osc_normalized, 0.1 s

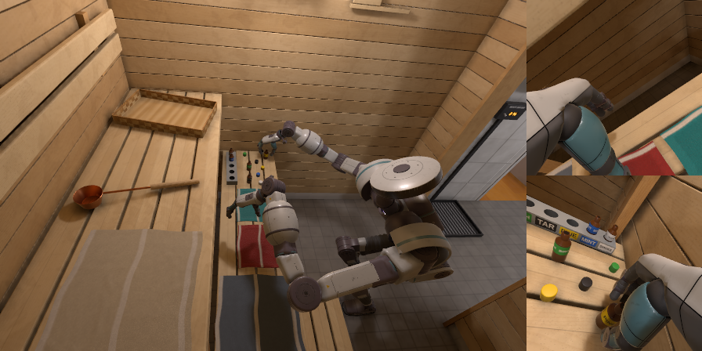R 659 -732 56, 1 -1 -100, 96 -29 1, 50, tips 21 23 153, 30 93 155, 5 94 155. L 814 -105 167, 0 0 -100, -100 0 0, 119, tips 22 14 152, 30 -130 154, 6 -130 154. Base. Camera 867 707 1230, -10 -71 -69, -99 4 11

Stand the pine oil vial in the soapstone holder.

[0.000, 0.000, 0.000, 0.000, 0.000, 0.000, 0.14, 0.000, 0.000, 0.000, 0.000, 0.000, 0.000, 0.000, 0.000, 0.000, 0.000, 0.000, 0.000, 0.000, 0.000, 0.000, -1.00, 0.000, 0.000, 0.000, 0.000, 0.000, 0.000, 0.000, 0.000, 0.000, 0.000, 0.000, 0.000]
